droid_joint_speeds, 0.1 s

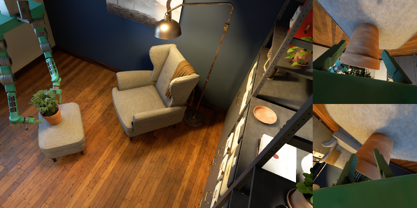R joints 48 21 8 30 80 -95 -146, 425 -429 539, 47 63 -61, -78 -3 -62, 46. L joints -38 -18 47 37 49 -39 -49, 367 -160 555, 25 -64 -73, 94 34 2, 104. Torso joints 212. Base. Camera 1866 -1280 2413, -20 64 -74, 91 40 10

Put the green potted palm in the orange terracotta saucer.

[-0.12, 0.23, -0.23, -0.20, 0.08, 0.21, -0.23, 0.94, -0.10, 0.39, -0.20, -0.28, -0.11, 0.14, 0.06, 0.00, 0.000, 0.000, 0.000, 0.00]
